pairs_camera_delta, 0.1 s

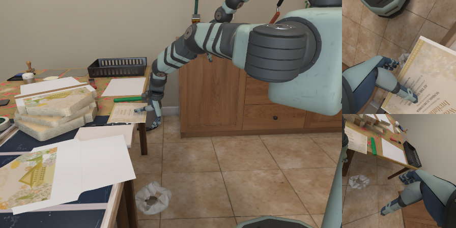R 131 -241 1134, 4 91 41, -71 -26 65, 81, tips 13 -10 103, 18 89 104, 3 90 105, -11 90 102. L -111 20 1118, -71 50 50, -68 -66 -32, 81, tips 12 13 102, 18 -89 104, 3 -89 105, -11 -90 102. Camera 1143, -3 -91 -41

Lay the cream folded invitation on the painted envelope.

R: position x=+0 y=+0 z=+0 rotation rx=+0.1 ry=+0.0 rz=+0.0 | L: position x=+10 y=-3 z=-2 rotation rx=-0.1 ry=+0.1 rz=-0.3 thumb thumb_x=+1 thumb_y=-6 thumb_z=+2
